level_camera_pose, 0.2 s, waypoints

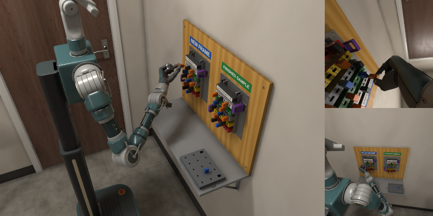R 58 755 1310, 77 -51 38, -45 -2 89, 0, tips 16 35 124, 17 55 126, 6 45 62, -10 42 56, -22 41 51. Base. Camera 1974, -2 62 79, 100 3 0
R515689577577449538455498589000t500500500i500500500m500500500r500500500l500500500 B500500500

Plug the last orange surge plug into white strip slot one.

R514689578570438536452498588000t503517494i501483493l501499501
